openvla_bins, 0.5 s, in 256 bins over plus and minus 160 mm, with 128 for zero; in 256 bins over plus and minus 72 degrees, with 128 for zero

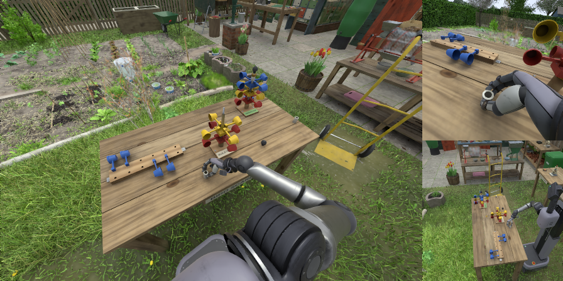R -22 153 667, -57 72 39, -47 -68 57, 17, tips 13 25 104, 20 54 105, 5 55 105, -8 34 53. Base. Head -33 50. Camera 646, 0 -64 -77

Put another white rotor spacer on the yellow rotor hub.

128 111 109 128 128 128 6 128 128 128 128 127 128 128 127 128 128 128 126 128 128 128 128 128
